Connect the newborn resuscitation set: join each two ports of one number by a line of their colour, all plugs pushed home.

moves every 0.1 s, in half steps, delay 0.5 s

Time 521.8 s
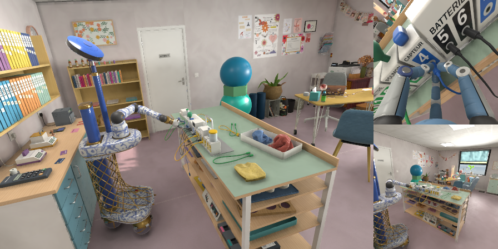C521 R481688718587549509459581459009t500488645i510506645m489507645e353631740

R511502504496500499500
R507502507454500477500
R508504509434502468500
R508506509430504469500
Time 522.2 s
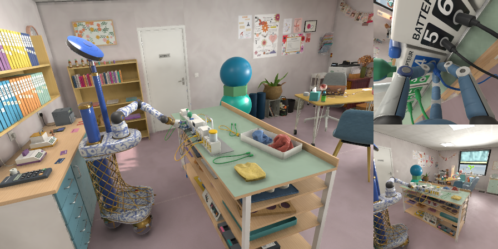C521 R481688718581552529449585492009t500488644i510506645m489507645e367619735

R508504509443504475500
R509504507463502486500
R511504502504500501500i471482475m531482474
R512502500539498516500
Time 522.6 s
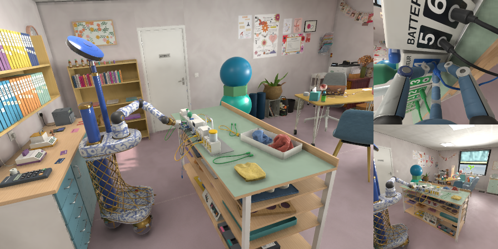C521 R482688719580550533447585498009t500488644i510506645m489507645e368620735

R512502500544498519500
R512502500529498514500
R512502502513500508500
R511502502
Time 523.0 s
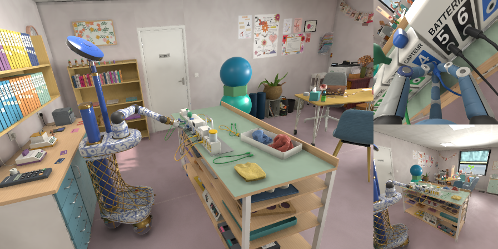C521 R482688718588546511461584463009t500488644i509507645m488507645e354633739

R511502502
hold
hold
hold
